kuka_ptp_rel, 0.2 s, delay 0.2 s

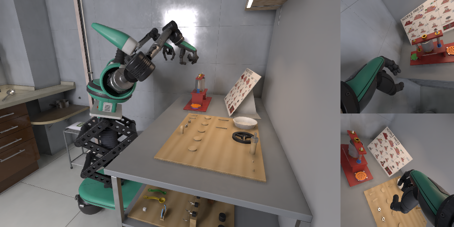R joints 151 66 -94 114 -86 91 -132, 471 -235 328, 6 0 -100, 100 1 6, 17, tips 17 24 106, 17 70 108, 6 43 74, -10 40 66, -21 39 59. L joints 150 67 -92 115 93 -92 48, 467 240 329, 6 0 -100, -100 0 -6, 28, tips 16 -25 124, 24 -68 126, 6 -68 125, -10 -40 66, -22 -39 59. Torso joints 161. Base. Camera 106 -1286 447, 22 91 -35, 97 -24 0

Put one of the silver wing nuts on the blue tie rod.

R: PTP_REL {A1 0.01, A2 0.05, A3 0.01, A4 0.03, A5 0.01, A6 0.01, A7 -0.01}
R: GRIP(17.2)
L: GRIP(28.3)
SET_base({forward -1.9, left 0.5, turn_left -6.86})
